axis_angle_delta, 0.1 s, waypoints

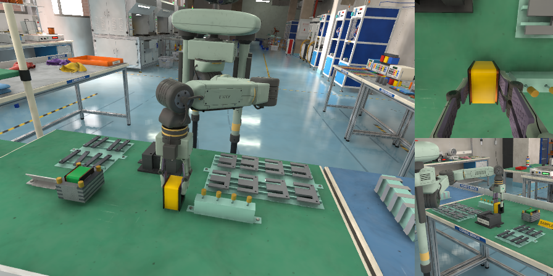R 788 18 68, 0 0 -100, -1 100 0, 46. Base. Camera 1325 186 466, -90 -14 -42, -18 98 6

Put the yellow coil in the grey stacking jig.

position: 0.0 0.0 0.6; rotation: 0.00 -0.51 -0.86 0.4; gripper: 3.7
base: -0.1 0.0 0.0
